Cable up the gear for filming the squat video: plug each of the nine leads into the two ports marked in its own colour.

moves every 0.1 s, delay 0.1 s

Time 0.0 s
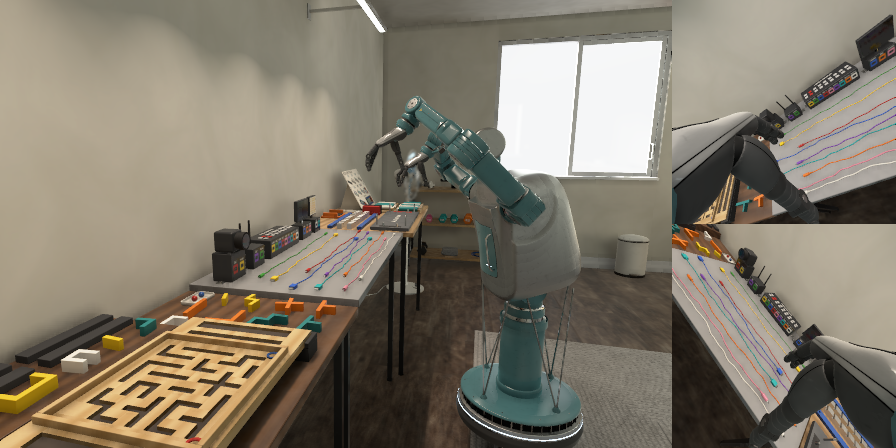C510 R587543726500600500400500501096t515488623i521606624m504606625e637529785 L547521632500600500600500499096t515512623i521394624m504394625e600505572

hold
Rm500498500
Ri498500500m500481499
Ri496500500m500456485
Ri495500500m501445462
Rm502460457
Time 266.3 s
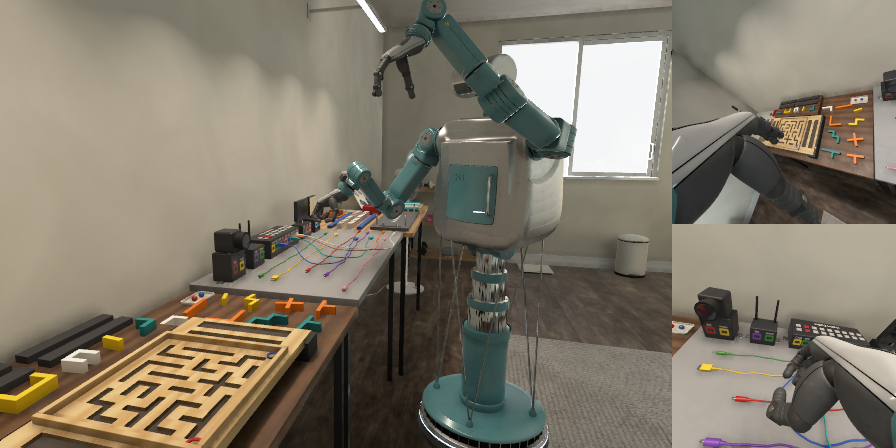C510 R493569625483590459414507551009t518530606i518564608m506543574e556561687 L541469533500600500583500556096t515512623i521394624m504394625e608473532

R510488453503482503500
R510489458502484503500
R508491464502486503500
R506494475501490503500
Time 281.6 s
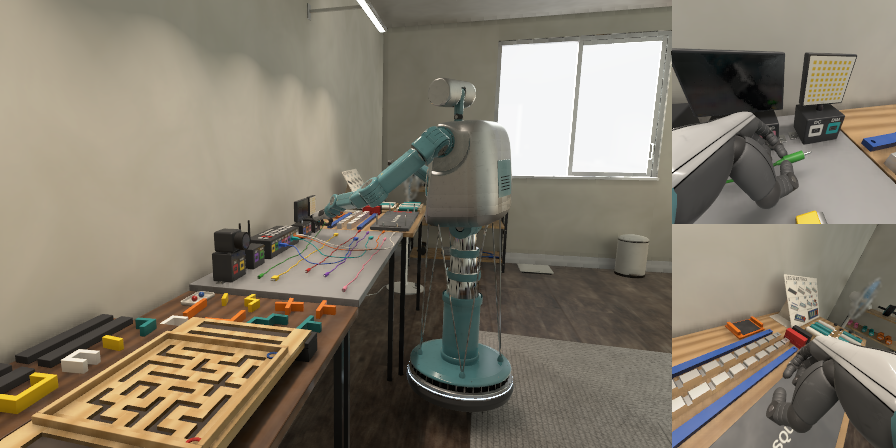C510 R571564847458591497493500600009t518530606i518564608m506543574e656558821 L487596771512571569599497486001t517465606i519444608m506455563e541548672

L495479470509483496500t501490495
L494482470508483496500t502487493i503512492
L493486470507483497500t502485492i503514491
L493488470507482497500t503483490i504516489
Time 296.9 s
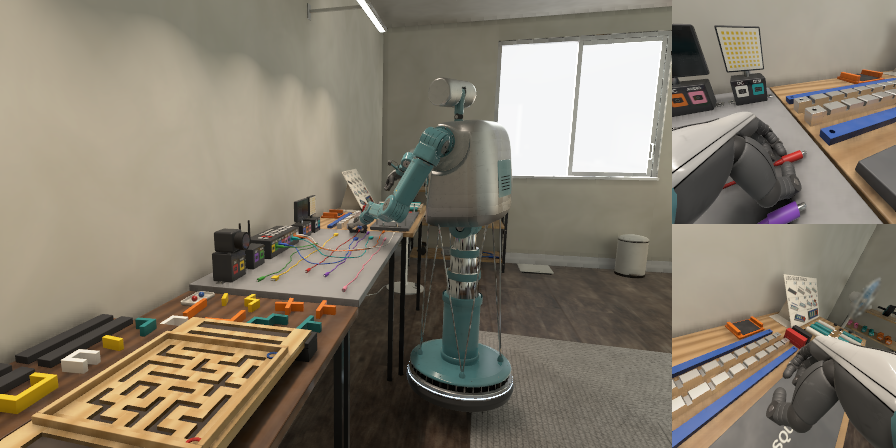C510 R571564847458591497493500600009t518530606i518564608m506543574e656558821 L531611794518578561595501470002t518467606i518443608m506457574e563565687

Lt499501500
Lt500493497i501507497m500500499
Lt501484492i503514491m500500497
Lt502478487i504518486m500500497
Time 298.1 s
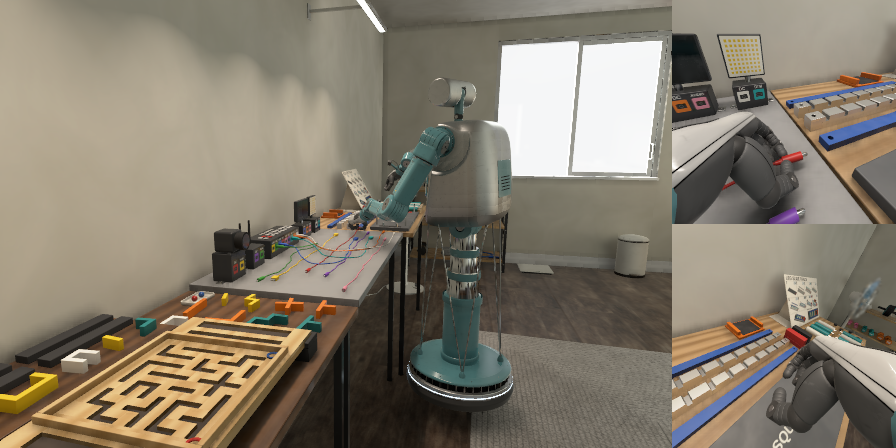C510 R571564847458591497493500600009t518530606i518564608m506543574e656558821 L531606794518578560596501471000t518465606i519444608m507457565e562565686

L500491500m500499498
L500496500
hold
L500500500
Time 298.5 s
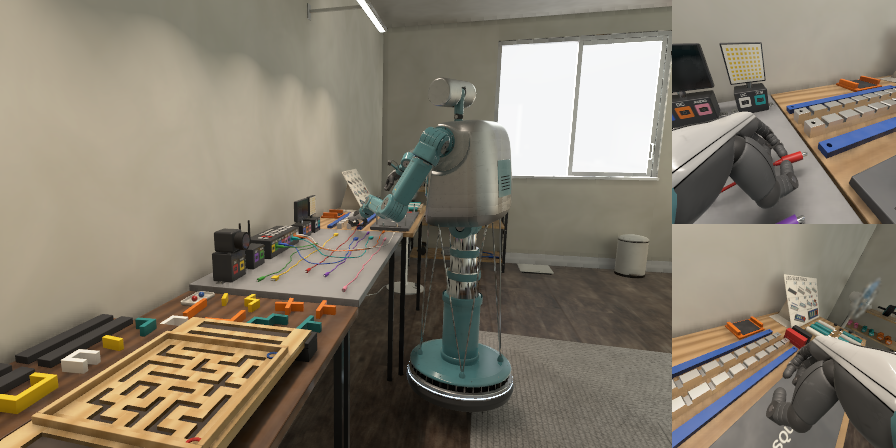C510 R571564847458591497493500600009t518530606i518564608m506543574e656558821 L531603794518578560596501470000t517465606i519444608m507456563e561564686

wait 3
L499497497501498500500
L496493493502496500500
L492488487505492499500
L489483481508489499500e507505481
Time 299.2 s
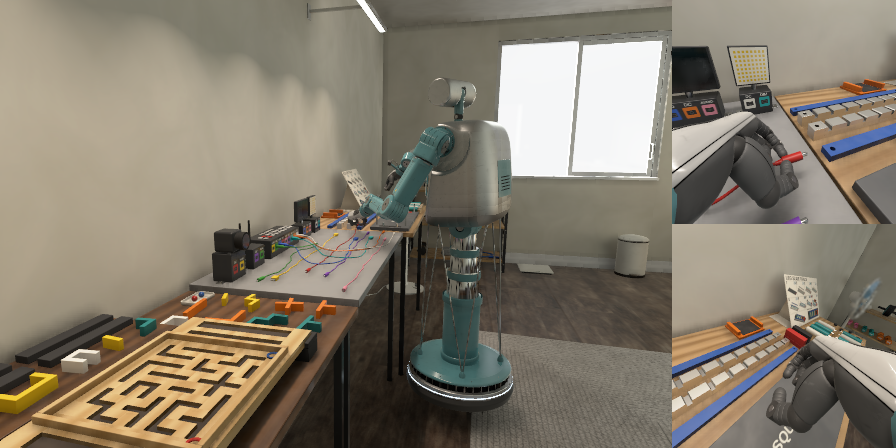C510 R571564847458591497493500600009t518530606i518564608m506543574e656558821 L529600791515575564597501477000t517465606i519444608m507456563e563565683

L487479476509487500500
L485478473510485501500
L484480471510484502500t501489494i502511493m500499500
L484482470509483503500t502487493i503513492
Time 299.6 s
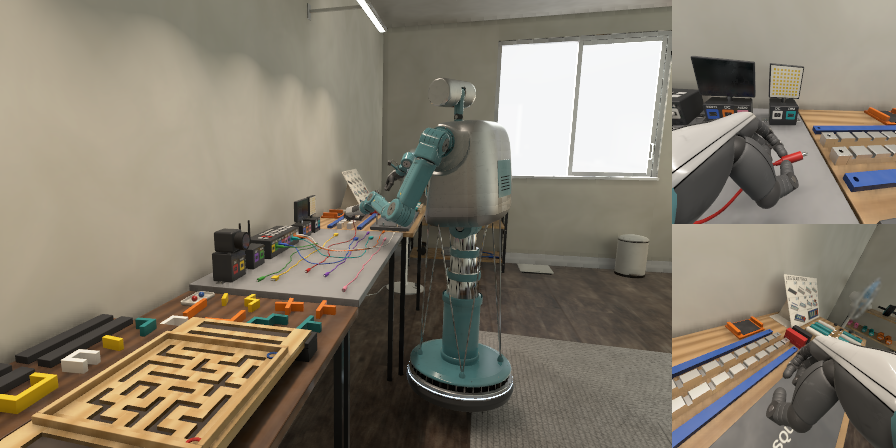C510 R571564847458591497493500600009t518530606i518564608m506543574e656558821 L521590778496564577600504501001t517465606i521444608m507455563e569568674

L483485470507483503500t502485491i502515490e521506488
L483488470506482503500t503483489i501516488e520505491
L483489470506482504500t503481488i504518487
L483489469506482504500t503479487i504519486
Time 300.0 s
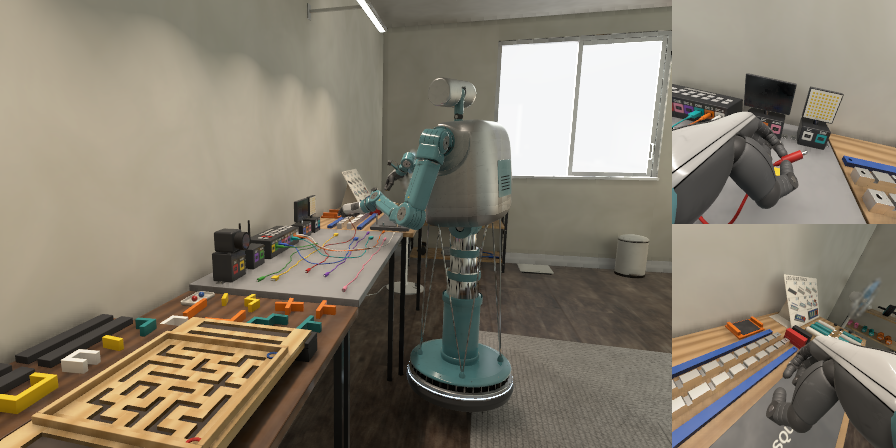C510 R571564847458591497493500600009t518530606i518564608m506543574e656558820 L514585767476557579597508524000t518465606i519444608m507455563e578571669

L482490469504482504500
L482493468502482504500
L481496467501482503500t503480487e513503503
L480499466499481502500e509502504
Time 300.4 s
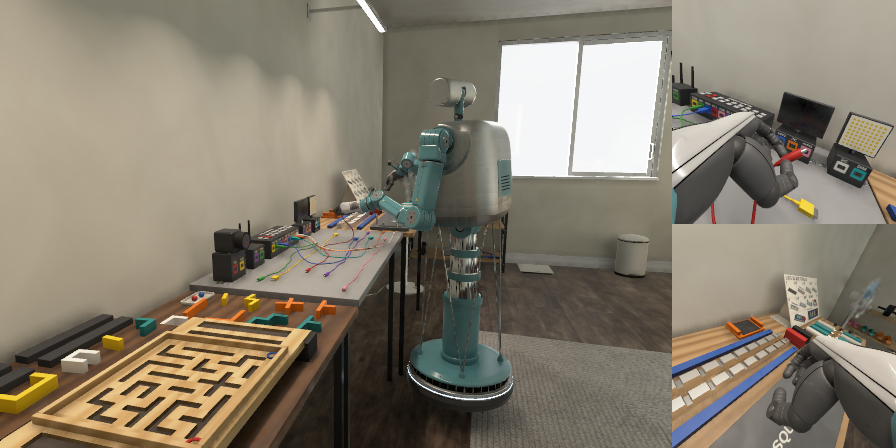C510 R571564847458591497493500600009t518530606i518564608m506543574e656558820 L505581753454552572587511549000t518464606i519444608m507455563e586573669

L479501465497480502500t502483490i503517488m500500499e504501505
L480503464496480501500t502487493i503513491e494499501
L479503464496480500500t501489493i502512492e490499501
L479503464496481500500t502488493e493500506
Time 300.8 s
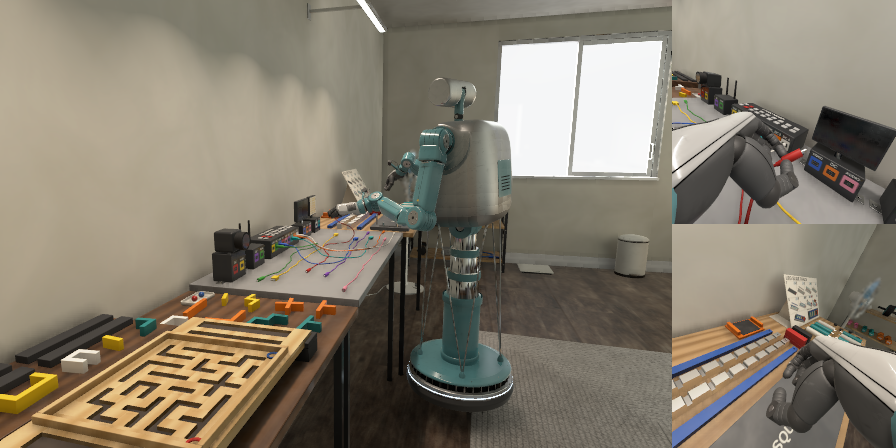C510 R571564847458591497493500600009t518530606i518564608m506543574e656558820 L496582737435554553569515571000t518465606i519444608m507455562e585572670

L479503464496481500500e495500510
L479503464496481499500t501491495i501510494e493500511
L478506463495482497500e490499511
L477509462494483496500e488498509
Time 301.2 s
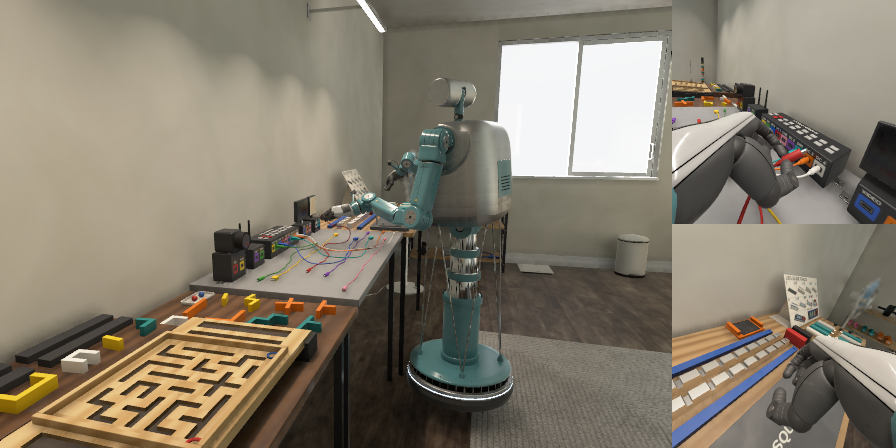C510 R571564847458591497493500600009t518530606i518564608m506543574e656558821 L485585718424559527545519587000t518465606i518444608m507455562e582572674

L477512461493485493500e485496506
L477515461493486491500e482495504
L477516460493487490500
L477517460493488490500t501488494i503512492
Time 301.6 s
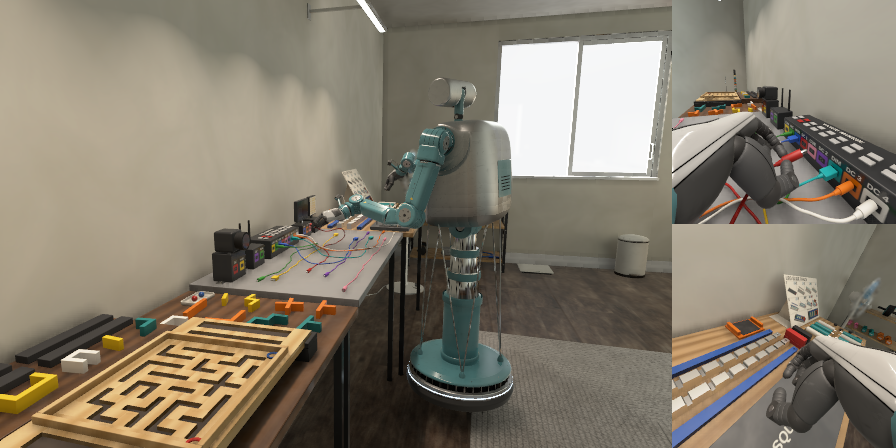C510 R571564847458591497493500600009t518530606i518564608m506543574e656558821 L475592700429570505530524592000t518465606i519444608m507455562e575570676

L477517462494488490500t501486493i503513491
L477516466495489490500t502484491i504515489
L478515474496491492500t502482490i504517488
L480514483497494494500t502480488i504519486
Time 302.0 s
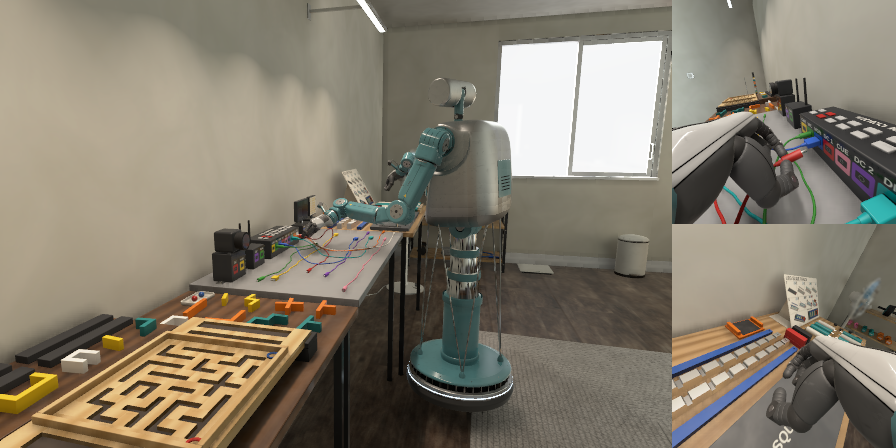C510 R571564847458591497493500600009t518530606i518564608m506543574e656558821 L466599687439579490519527594000t518465606i519444608m507455562e565567679

L484512493498497497500t503480487i505519485
L487509499
L491506501t502481489i504518487
L494504501500500500500t501485492i503515490
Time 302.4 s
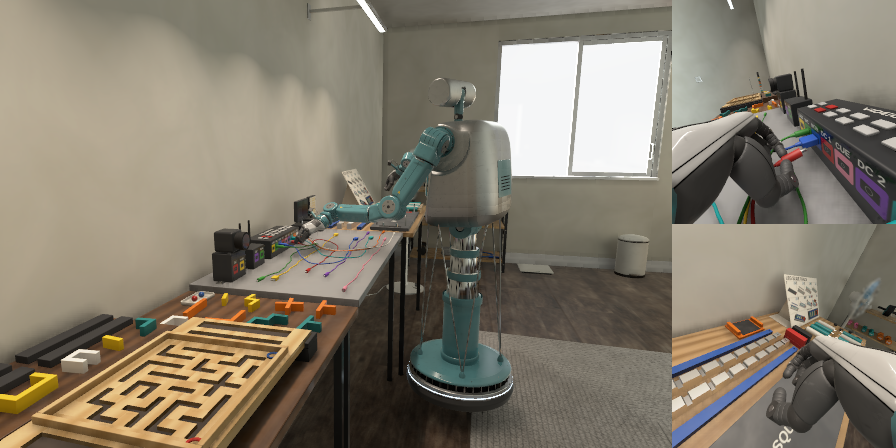C510 R571564847458591497493500600009t518530606i518564608m506543574e656558821 L461602686440579488518528594000t518464606i519444608m507455562e559563683

Lt501489495i503511493m500500499
Lt501491496i502510494
L500500501t501491495
Lm500500501
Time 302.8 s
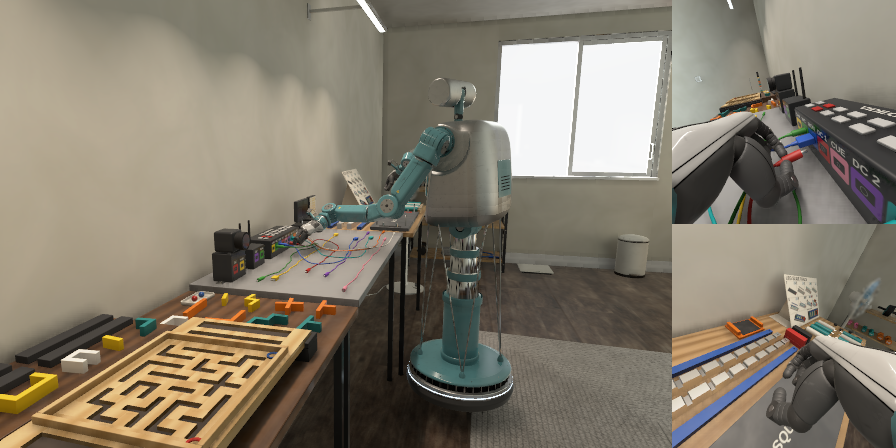C510 R571564847458591497493500600009t518530606i518564608m506543574e656558821 L461603686441580488518528594000t518465606i519444608m507455561e558563683

hold
hold
hold
hold
L498500501501499500500
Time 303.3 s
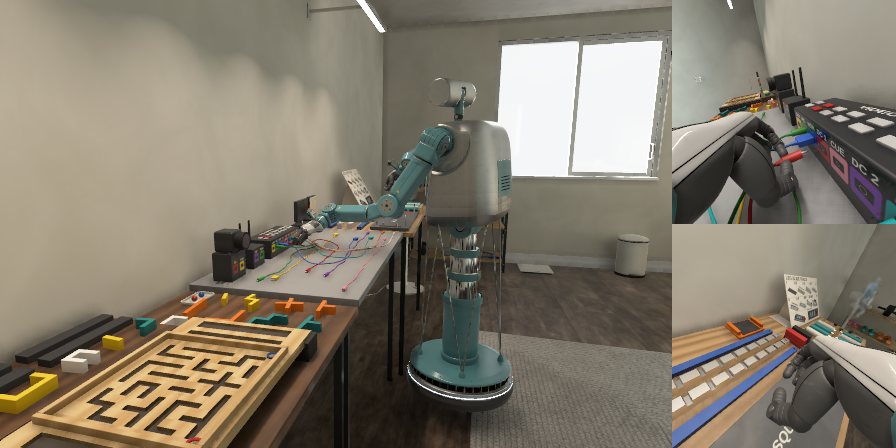C510 R571564847458591497493500600009t518530606i518564608m506543574e656558821 L460603686441580488518528594000t517465606i520444608m507455562e558563683

L496501502501497499500
L493502503501496499500
L491503503501495499500
L491502503502496499500
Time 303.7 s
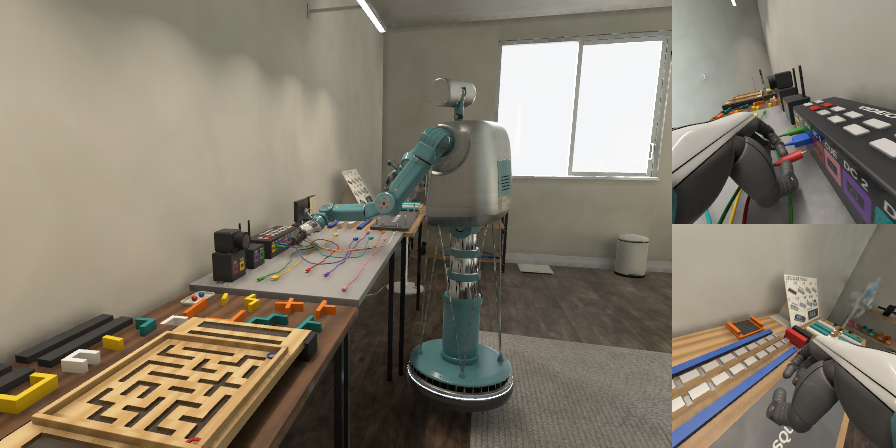C510 R571564847458591497493500600009t518530606i518564608m506543574e656558821 L458604687442580486513526596000t517465606i520444608m507455562e554559688

L493501503501497499500
L494501502
L495500502500500500500
L496498501499502500500
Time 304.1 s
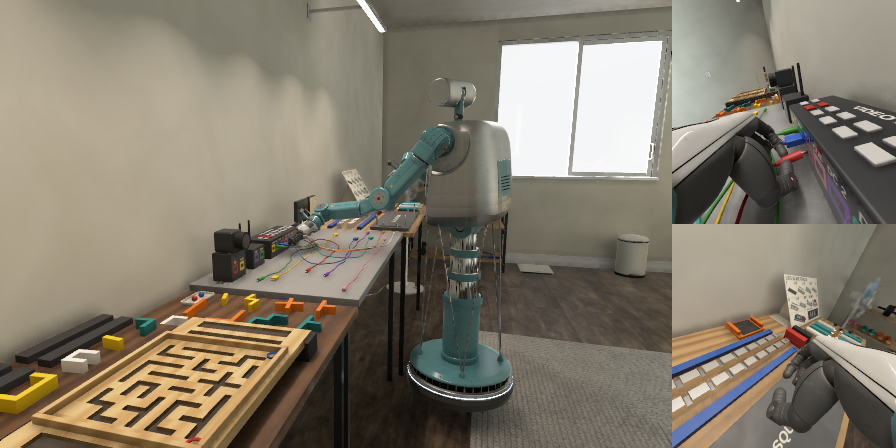C510 R571564847458591497493500600009t518530606i518564608m506543574e656558821 L455604688443581485511525596000t517465606i520444608m507455562e550556691

L497496500499503501500t502490495i502511493
L497495500499504501500t502487493i502513491
L497496500498503500500t503485492i503514490
L497497501499502500500t503483490i504516488
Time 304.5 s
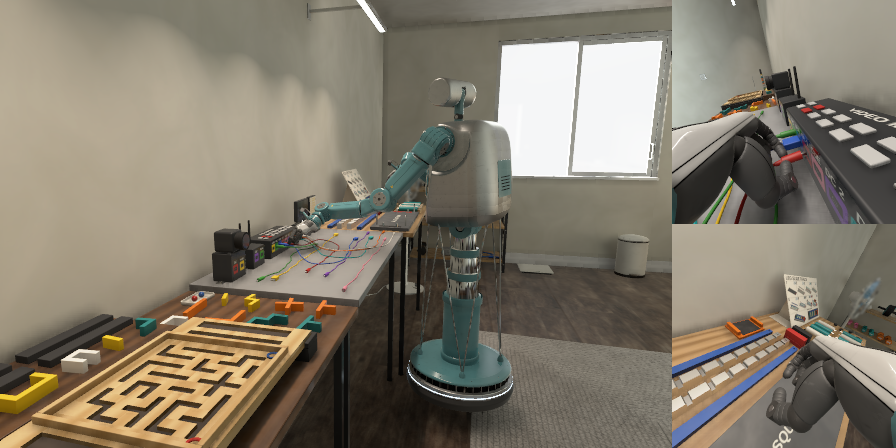C510 R571564847458591497493500600009t518530606i518564608m506543574e656558821 L455603688442581486515527595000t517465606i519444608m507455562e551557689

L496498501t503481489i504518487
Lt504479487i505520485
hold
hold
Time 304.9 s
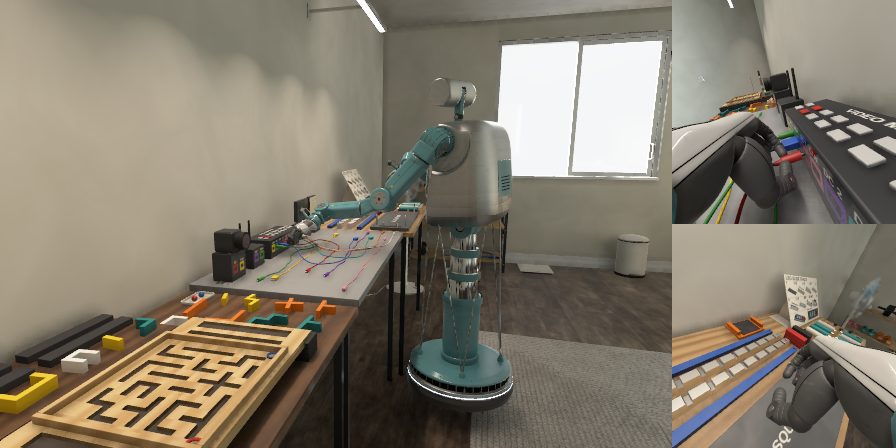C510 R571564847458591497493500600009t518530606i518564608m506543574e656558821 L454603688442581487516527595000t516465606i519444608m507455562e551557689

hold
L498498500
hold
hold
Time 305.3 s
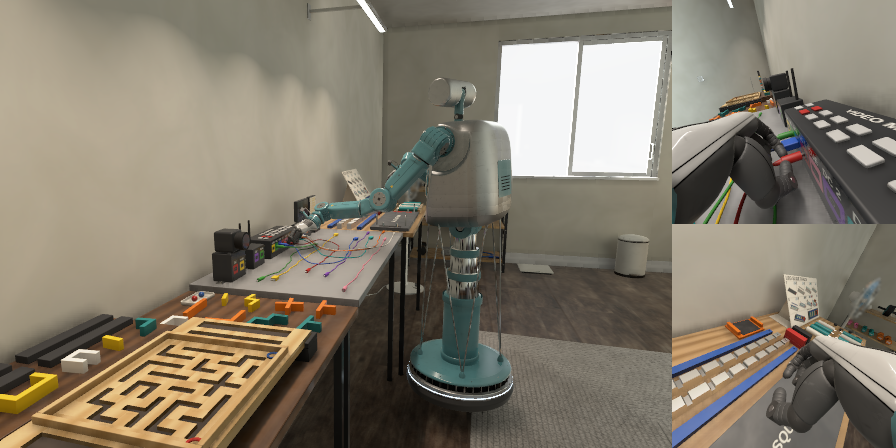C510 R571564847458591497493500600009t518530606i518564608m506543574e656558821 L454603688442581487516527595000t517465606i519444608m507455562e551557689

hold
hold
L497499500500500502500
L495498500500499503500t505475483i506523481
L494497501500499503500t505474482i506524480
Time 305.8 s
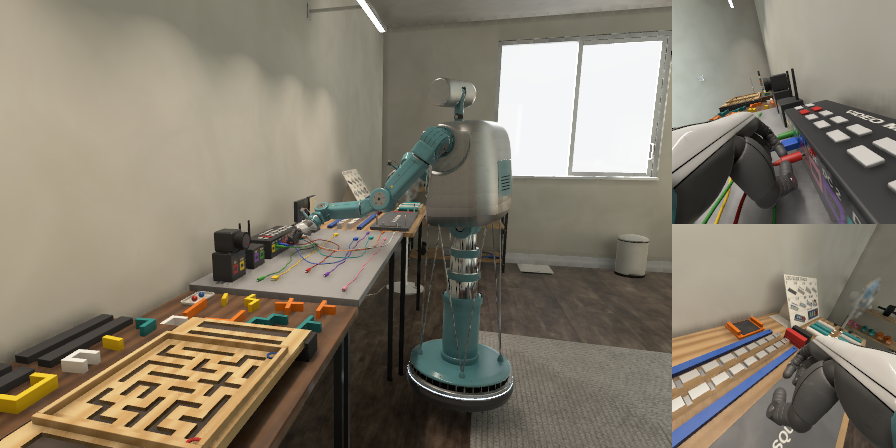C510 R571564847458591497493500600009t518530606i518564608m506543574e656558821 L454603688441579486515528595000t516465606i519444608m507455562e551556690

L492497501500499503500t506473481i507525479
L492497501501499503500
L491497502501499503500
L490497502
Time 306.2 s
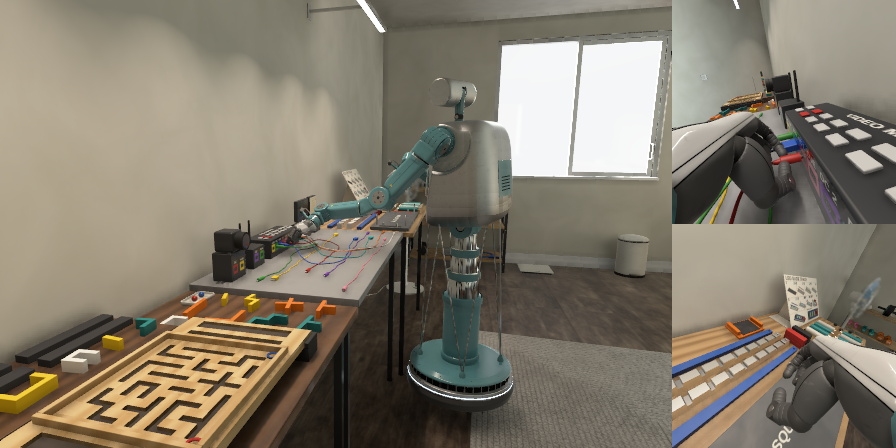C510 R571564847458591497493500600009t518530606i518564608m506543574e656558821 L452602689439577485512528595000t514464606i519444608m507455562e549555691

L490497502500499502500
hold
hold
hold
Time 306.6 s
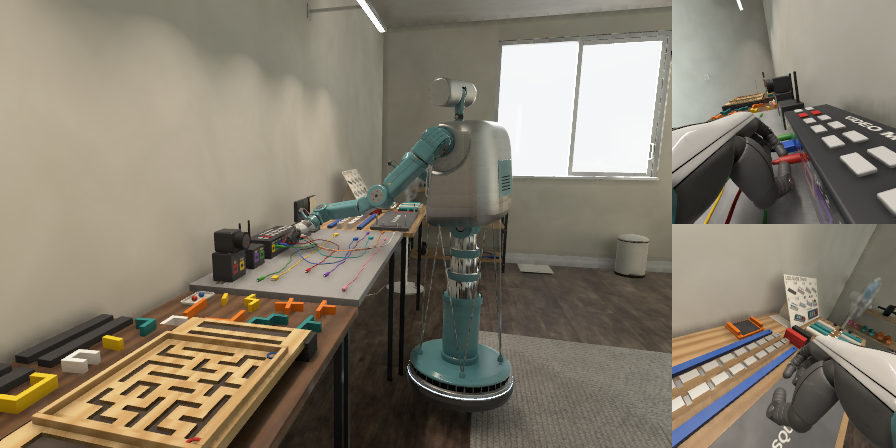C510 R571564847458591497493500600009t518530606i518564608m506543574e656558821 L452602689438577484511528595000t514464606i519444608m507455562e548554692

L493496501
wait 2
L496498501t506479486i505520485
L498499501t502492496i502508496
L499499501t500501500i500499500
Lt500502500
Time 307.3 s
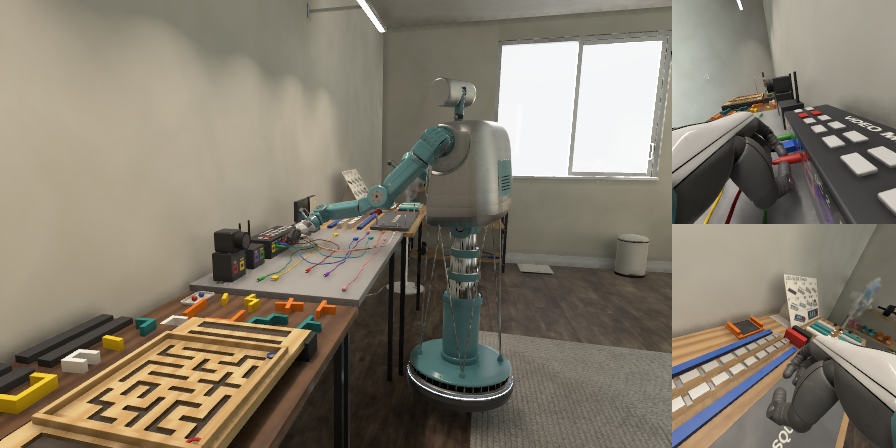C510 R571564847458591497493500600009t518530606i518564608m506543574e656558821 L452602689438577485511528595000t514464606i519444608m507455562e549555692

L500499501t500502500i499498500
L501498500t500503500i499498500
L505493498t501506500i499493499m500501502
L508488498t502504500i499493499m500501506
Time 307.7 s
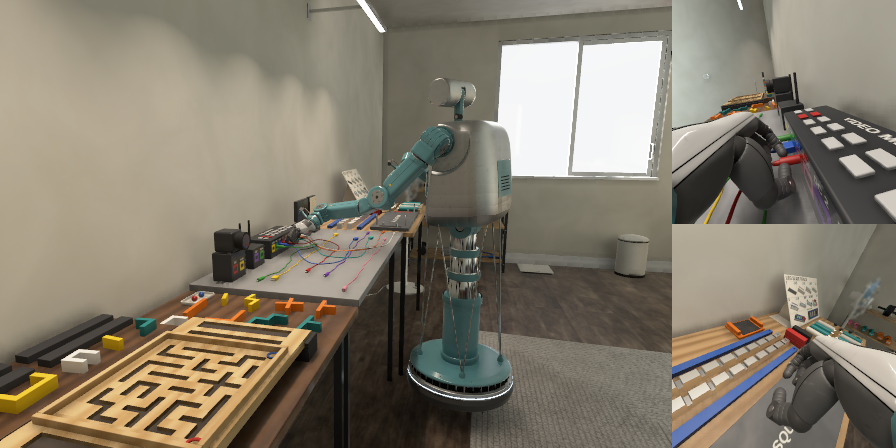C510 R571564847458591497493500600009t518530606i518564608m506543574e656558821 L452601689437577485511528595004t513468606i518441609m507455562e550556690

L511484498501500500500t503502500
L514482499503501500500i500499500m500500506
L515485504507502499500t502500500m500500506
L513490510511502498500
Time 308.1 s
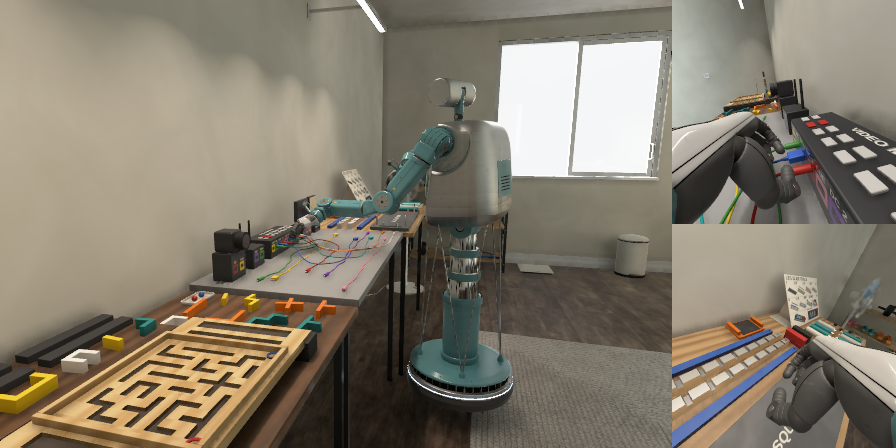C510 R571564847458591497493500600009t518530606i518564608m506543574e656558821 L458594689437577488512524596010t516471606i518435608m507456570e557562686

L509495516514503497500m500500503
L506498519516503496500
L504500520517504496500
L504501521518504496500e502501499
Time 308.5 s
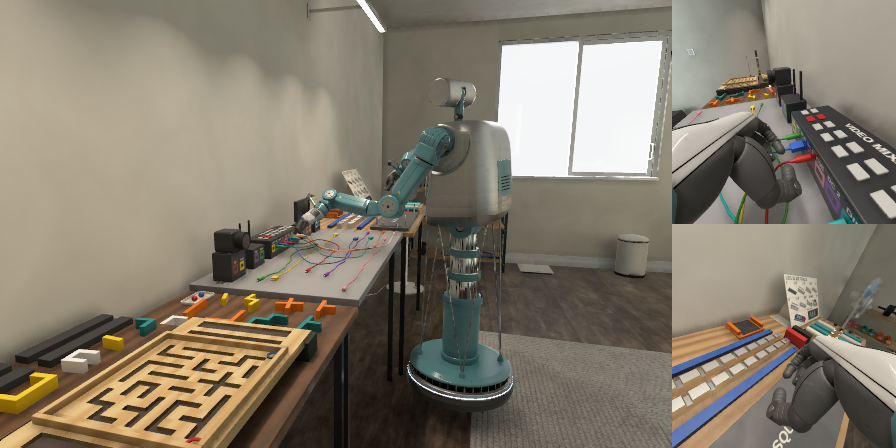C510 R571564847458591497493500600009t518530606i518564608m506543574e656558821 L462593697442581511518499598010t517471606i518435608m507456573e560563687

L505504520518504496500e500501494
L505506520517504495500m500500501e501501497
L505508520517504495500e502501501
L504508519516504495500e501501498
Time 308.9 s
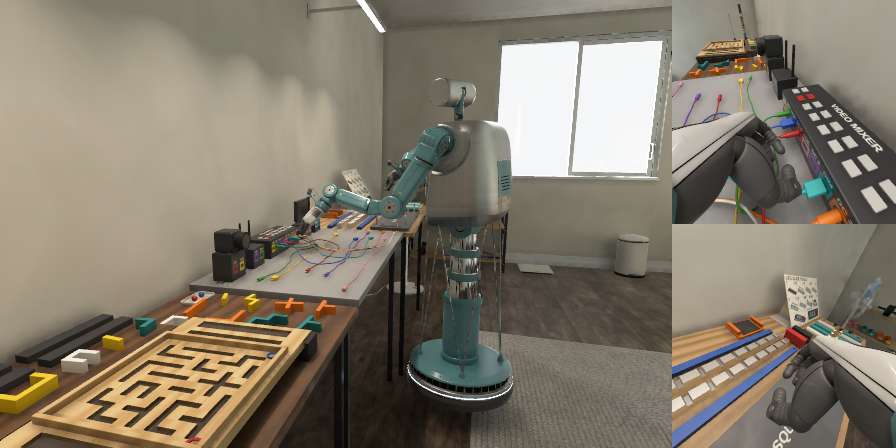C510 R571564847458591497493500600009t518530606i518564608m506543574e656558821 L464595707449578535523473594010t517471606i518435608m507456574e561564686

L503509515512503496500e499500495
L501509510508502497500e498499495
L499510506505502498500
L498511502
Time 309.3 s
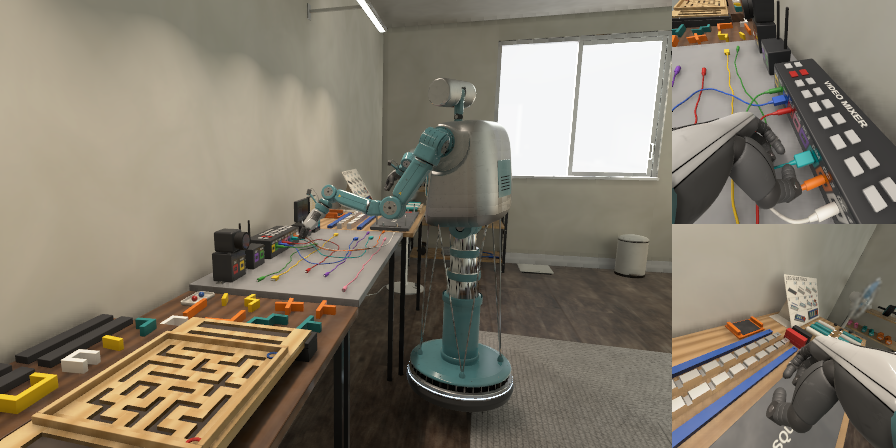C510 R571564847458591497493500600009t518530606i518564608m506543574e656558821 L465598712453575547524460588010t517471606i518435608m507456574e560564684

L497511501
L497509500
L497506501
L498504500
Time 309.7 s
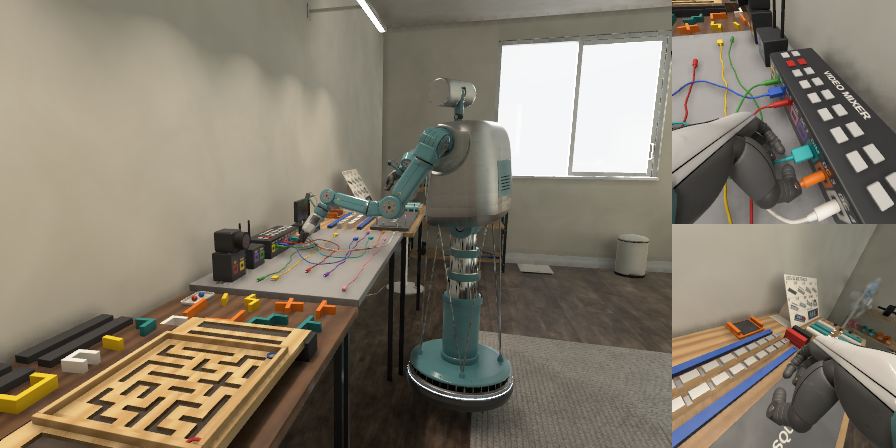C510 R571564847458591497493500600009t518530606i518564608m506543574e656558821 L464602713454575548525459588010t517471606i518435608m507456574e559563685

L499502500
L500501500
hold
hold
hold
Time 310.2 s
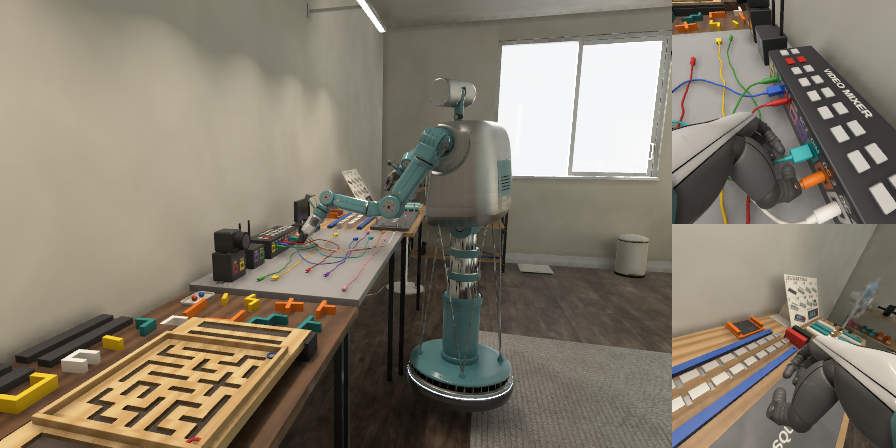C510 R571564847458591497493500600009t518530606i518564608m506543574e656558821 L463603713454575548525459588010t517471606i518435608m507456574e559563685

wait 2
Lt500495500i500505500
hold
Li501505500
Li501505500
Li501505500
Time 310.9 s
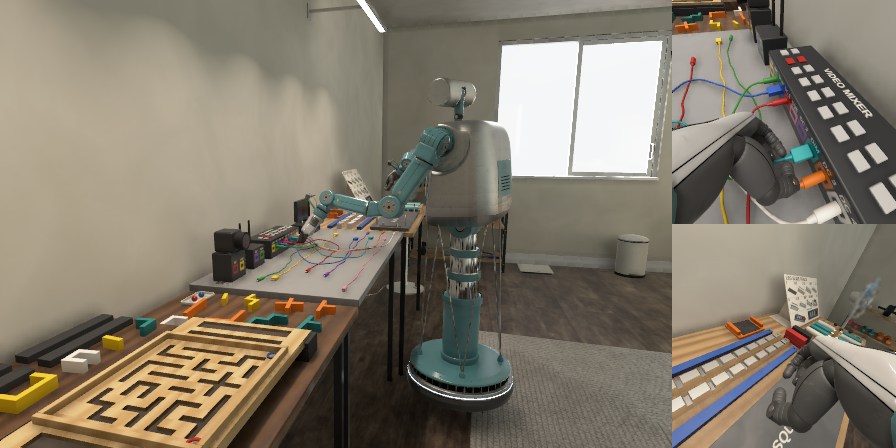C510 R571564847458591497493500600009t518530606i518564608m506543574e656558821 L463603713454575548525459588002t517466606i519442608m507456574e559563685

Lt500498500i500505500
Lt500497500i500505500
Lt500497500i500505499
Lt500497500i500501499
